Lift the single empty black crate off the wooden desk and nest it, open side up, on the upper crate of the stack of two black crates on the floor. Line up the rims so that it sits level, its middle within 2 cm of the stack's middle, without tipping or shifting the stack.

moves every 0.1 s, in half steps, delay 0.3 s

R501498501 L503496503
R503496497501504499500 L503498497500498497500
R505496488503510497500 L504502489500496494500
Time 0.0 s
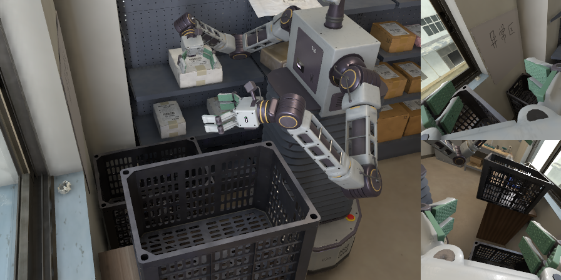C539 R487722636527539412405498470112e534754743 L498686512410526534536504593112e617745502

R507494475506516498500 L504506475499492490500
R508494464509524495500 L507508462499488487500
R509490452510530494500 L507510451500486484500
R511490443512532492500 L509514441500486482500
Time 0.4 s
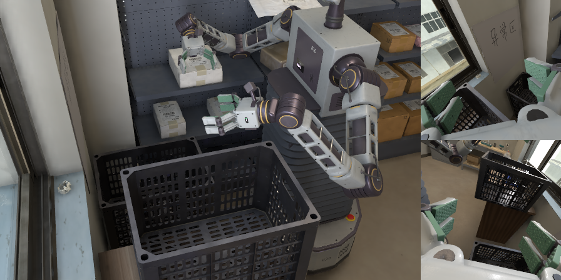C539 R488722632520542411402501478112e534754744 L498688508410531530532502595112e618743501

R511486434513532494500 L510516435500486482500
R511484428515532492500e457482458 L508516434500486482500
R513484424512534492500e454482442 L508514434500486484500
R515484423512534492500e452478433 L510514433500486484500
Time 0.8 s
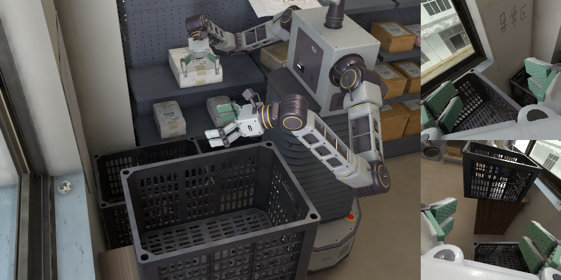C539 R490720618502550413400507502112e529750741 L500691495412543521523498597112e622737498

R516482419513534494500e447474422 L510514435500486484500
R517480416513534494500e446468406 L510514435498488486500
R517482416513534494500e451466396 L510514435498488486500
R517482416513534494500 L510516435500488484500
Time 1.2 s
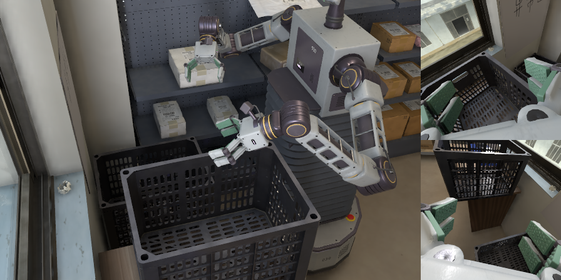C539 R493717601485558420404511527112e518745727 L502695480416553513513496599112e623731495

R515484415512534492500 L510514435500486484500
R515484415512534492500 L511514437498486486500e483482496
R516486419515534492500 L511514437498486486500
R516486422513534494463 L510518435500488484463
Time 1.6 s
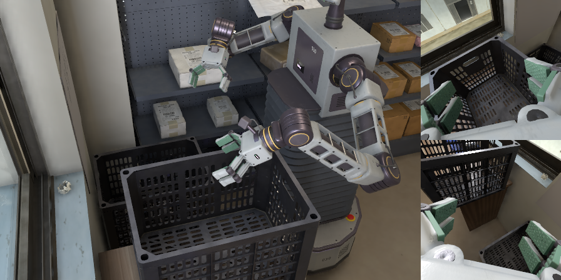C539 R496714582470567432415513550112e510737705 L503700466422562506503495600112e623725493

R515488423513534494500 L510518435500486484500
R516490424512532492500e505430400 L509518438500486484500
R516492430512532492500e510422409 L509518438498486483500
R512496436513534494500e517418416 L509520438498486483500
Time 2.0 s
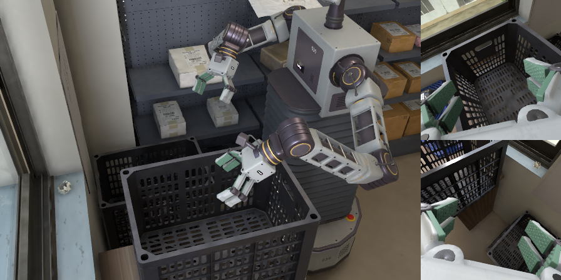C539 R499712564459575448430511571088e508725680 L505704451429571499494495600089e619721492

R512500441512534492500e523418421 L509520441498484483500
R510502448512534492500e532426421 L509524447500484482500
R510506457512530492500 L508522455498484483500
R509508465510528494500 L505520466498486483500
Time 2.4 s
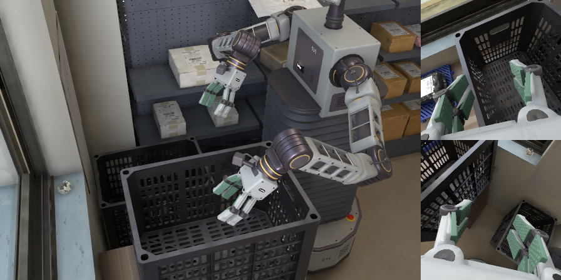C539 R502712552454581464448507585075e511708662 L507709439438578493484496599075e613717492

R507508478509524495500e531444457 L503514476498488486500
R505506488507518496500e525446468 L504510486499490490500
R502500496503512497500e518472478 L503504495498494494500
hold
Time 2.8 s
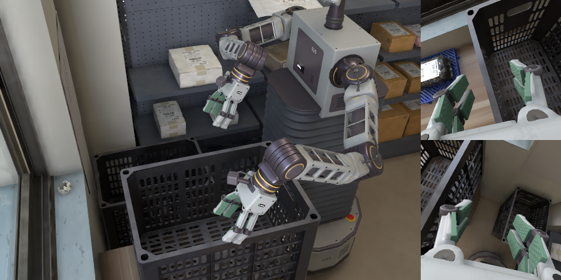C539 R503715543452586484468500595075e519697649 L508715429450586487473499596075e606713493

L503496503
hold
R503498503
hold
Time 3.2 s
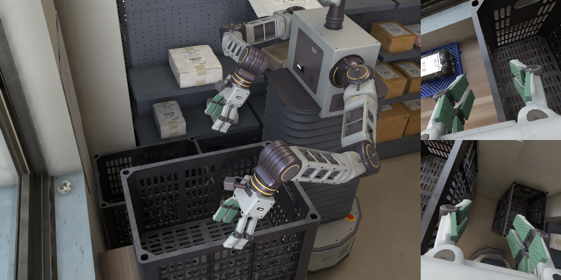C539 R504715542452587486472500596075e521694647 L508715429452587486472500596075e605713493

hold
R504496504 L504494504
hold
L502494506
hold
R501496504
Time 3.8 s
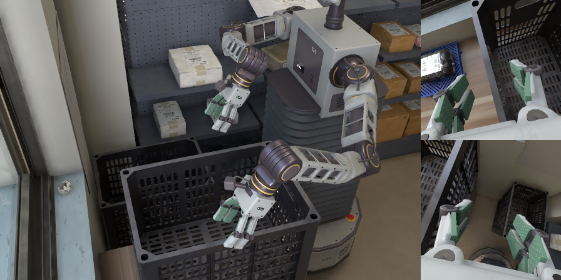C539 R504715542452587486472500596075e520694648 L509715429452587486472500596075e605713493

hold
L499516499
L492540494
L486560491
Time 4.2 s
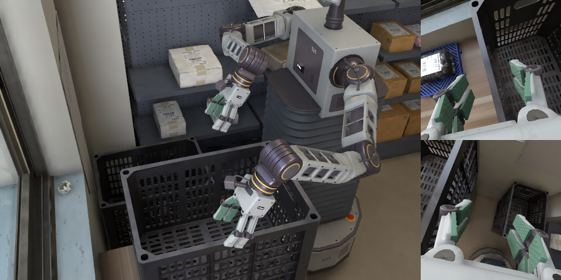C539 R504715542452587486472500596075e520694648 L508715429452587486472500596075e605713493

L482564492
L485554495
L489536499500498500500
L496518501
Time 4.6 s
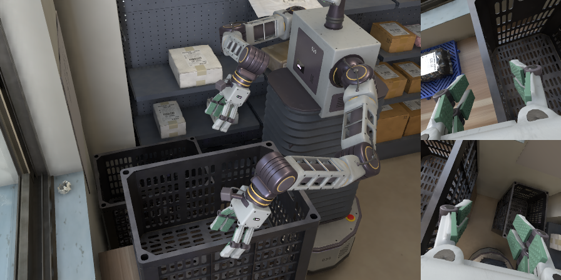C539 R504715542452587486472500596075e520694648 L506727427452587486472500596075e605717494

hold
hold
L502496506500500500460
L501496504500500500460
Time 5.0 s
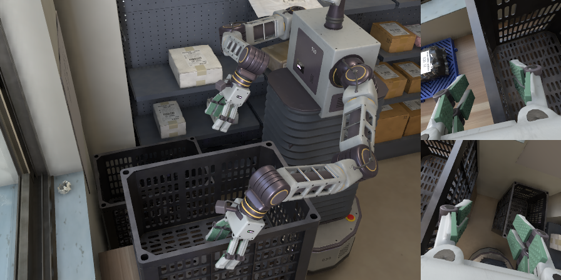C539 R504715542452587486472500596075e520694648 L504733426453587486471500596075e605718494

L503496503500500500460
L503496503500500500460
L503496503500500500463
hold
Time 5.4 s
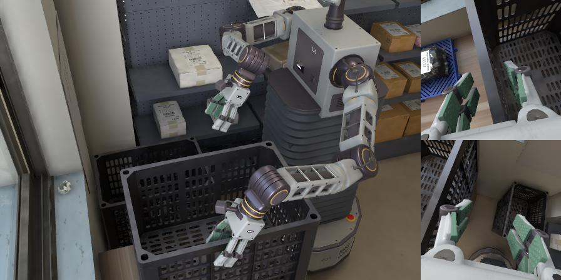C539 R504715542452587486472500596075e520694648 L504733426453587486471500596037e605718494

L503494503
hold
hold
L501494513
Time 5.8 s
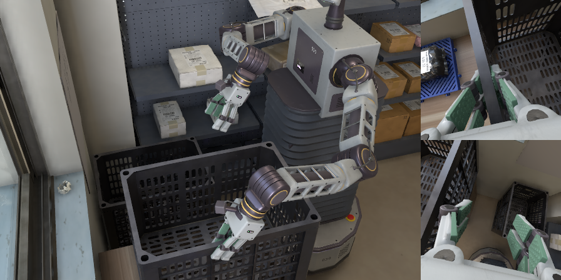C539 R504715542452587486472500596075e520694648 L504733426453587486471499596014e605718494

L497494524
L490494543
L487494557
L483494568
L483494574e504518504
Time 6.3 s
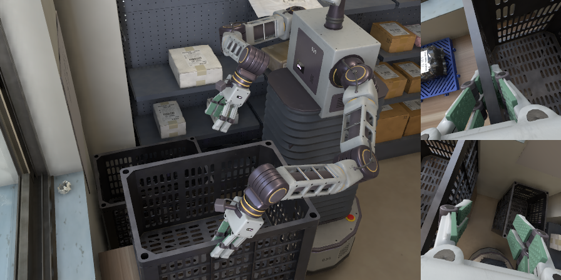C539 R504715542452587486472500596075e520694648 L502733432453587486471499596013e606719494

L483496571e500518506
L486496563e497516505
L488496550
L491496538
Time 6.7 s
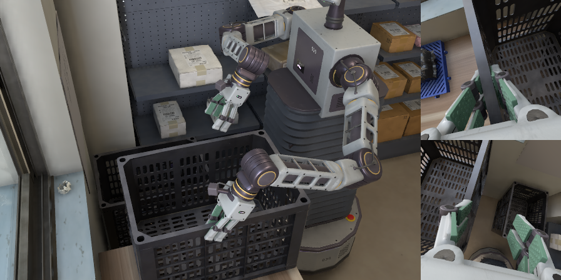C539 R504715543452587486472500596075e520694648 L498733446453587486470500596013e609723494

R503496503 L496496522
hold
hold
R496522496e503494497
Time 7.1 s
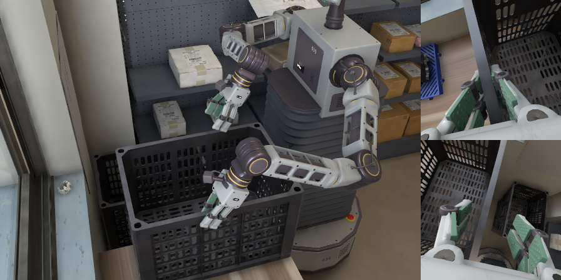C539 R504715542452587486472500596075e520694648 L496733453453587486471500596013e609724495

R489548491e501500499
R484562490
R484564490
R485552495
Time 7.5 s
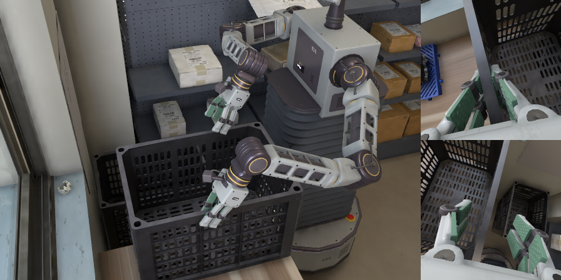C539 R502722541452587486472500596075e520693648 L496733452453587486471500596013e609724495

R490534498
R496516501
hold
hold
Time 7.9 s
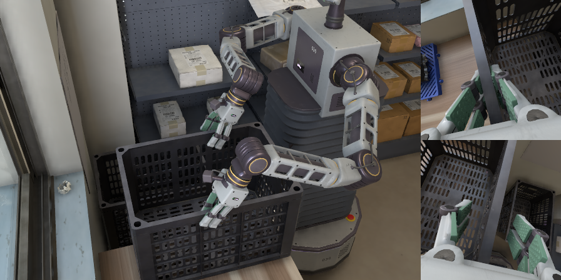C539 R500732539452587486472500596075e520698647 L496733452453587486471500596013e609724495

R503496503499500499460
R503496503499500499460
R501498504500500500460
R500498503499500501460
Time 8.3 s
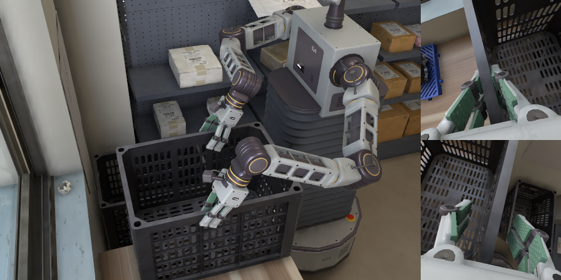C539 R499733539452587486472500596073e520698648 L496733452453587486471500596013e609724495

R500496503499500501460
hold
hold
hold
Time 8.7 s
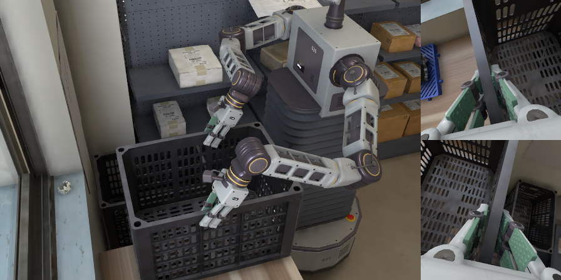C539 R499733539452587485471501596013e520699648 L496733453452587486471499596013e609724495

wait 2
R501494504 L503494503
R501486504e506490492 L503486503e493494501
R501472504e506476492 L503472503e493480501
R504456504e506466492 L503454503499500501500e491468502
R505444506e506456492 L504440504e491460502
R505438506e508452491 L505436506e491456502
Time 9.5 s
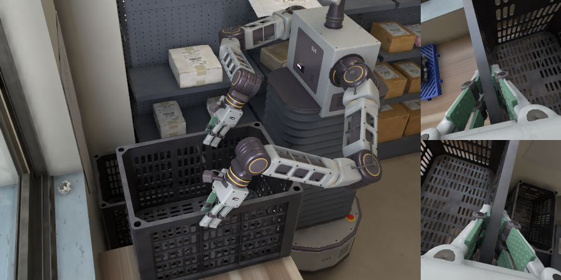C539 R499732539453587485471501596013e520697648 L496732452453587487471499596013e608723495

R504442504e508452491 L504440504e491454502
R503446503e508454491 L501444501e493454501
R503454503e508458491 L503454503e496460501
R503454503e508460491 L503454503e494462502
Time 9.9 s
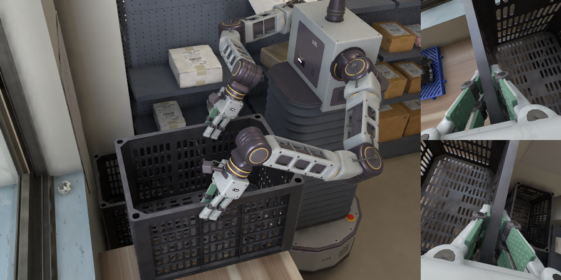C539 R499720539453587485471501596013e520687648 L496720453453587486471499596013e608713495

R504452504e506458492 L504450504e494460502
R502450506e506456492 L504448504497500503500e494458502
R502450506e506456492 L504450504e494456502
R502448506e508454491 L503446503e493454501
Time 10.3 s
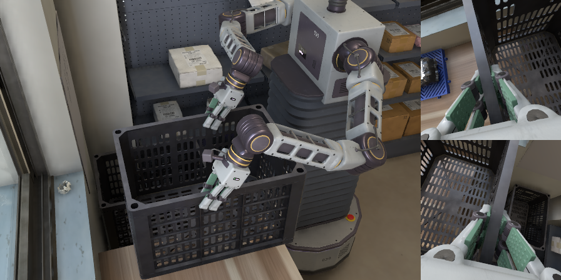C539 R499713538453587485471501596013e520678648 L496712452453587487471499596013e608704495

R504448504e508454491 L503448503e493454501
R504450504e508454491 L504448504e493454501
R504448504e508454491 L504448504e493454501
R502446506e508452491 L504444504e491452502
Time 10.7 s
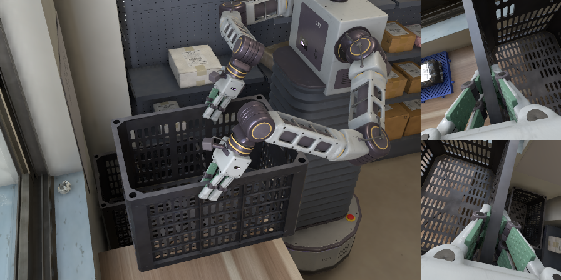C539 R499702539452587485471501596013e520668648 L496701452452587486471499596013e608694495

R502448506e508452491 L504446504e493454501
R502454506e508456491 L504454504e494456502
R504466504e508464491 L504466504e496464501
R504478504 L503478503e496478501
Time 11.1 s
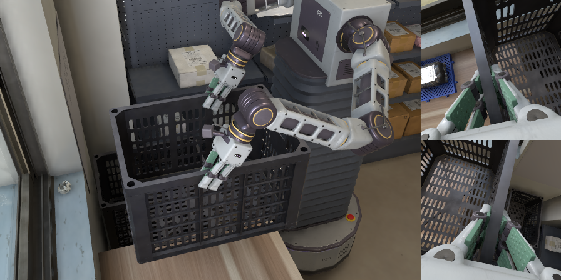C539 R499693539452587485471501596013e520658648 L496693452452587486471499596013e608685495

hold
hold
hold
hold
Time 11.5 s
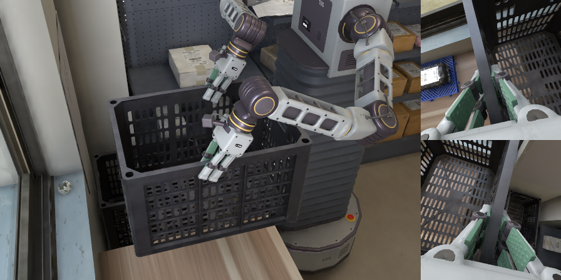C539 R499688539452587485471501596013e519653648 L496688453452587487471499596013e609679495

hold
R497490521 L499490520
R488492538 L489492536
R477496558 L475494557
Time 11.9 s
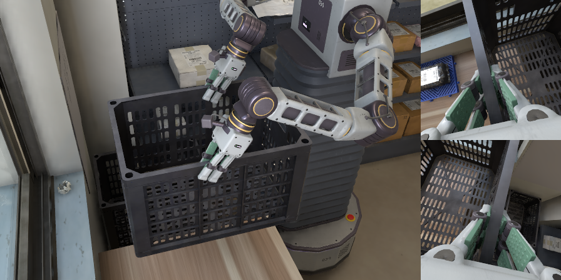C539 R499688539452587485471501596013e519654648 L496688452452587487471499596013e609680495

R470500572 L467498572
R462504590 L461502588
R458506601 L457506599
R455510606 L455508604
